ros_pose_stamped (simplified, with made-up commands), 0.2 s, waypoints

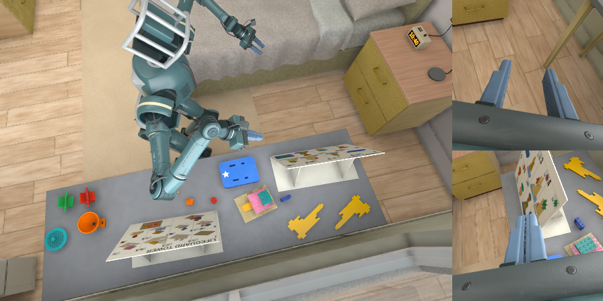R 464 -314 418, 80 18 -58, 22 -98 1, 0. L 462 319 178, 80 -17 -57, -20 -98 1, 39. Base. Camera 403 -700 1256, -6 36 -93, 99 11 -2
right_pose: {position: {x: 0.4641, y: -0.3140, z: 0.4182}, orientation: {x: -0.882, y: -0.099, z: -0.458, w: 0.048}}
right_gripper: {position: 0.0000}
left_pose: {position: {x: 0.4623, y: 0.3195, z: 0.1776}, orientation: {x: 0.882, y: -0.089, z: 0.459, w: 0.051}}
left_gripper: {position: 0.0393}
base: {forward: 0.0000, left: 0.0000, turn_left: 0.000}

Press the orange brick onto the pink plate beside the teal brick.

right_pose: {position: {x: 0.4642, y: -0.3143, z: 0.4177}, orientation: {x: -0.882, y: -0.099, z: -0.458, w: 0.048}}
right_gripper: {position: 0.0050}
left_pose: {position: {x: 0.4629, y: 0.3203, z: 0.1778}, orientation: {x: 0.882, y: -0.089, z: 0.459, w: 0.051}}
base: {forward: -0.0021, left: -0.0005, turn_left: -0.028}
